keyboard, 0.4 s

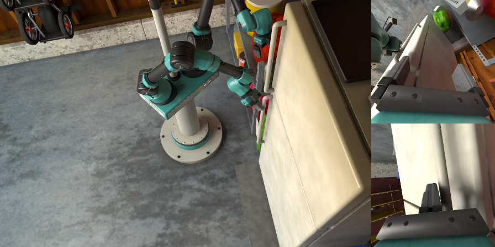R 205 1511 915, 62 58 -53, 65 0 76, 0. L 239 1305 1145, 12 98 -13, 72 0 69, 94. Camera 1742, -11 87 49, 99 13 0

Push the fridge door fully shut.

R> a33 r8 s13 z56 L> w1
